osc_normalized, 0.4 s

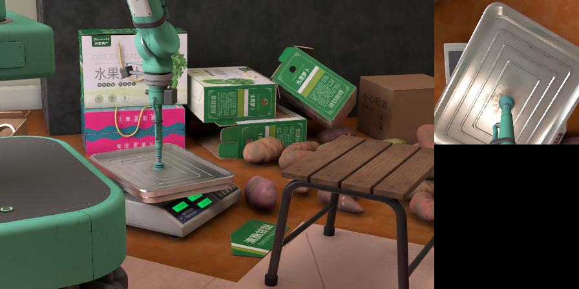R 547 352 109, 0 0 -100, 73 69 0, 0. Camera -105 -1193 641, 45 85 -27, 89 -46 1

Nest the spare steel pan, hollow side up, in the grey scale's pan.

[-0.003, -0.005, -0.047, 0.000, 0.000, 0.000, 1.00]
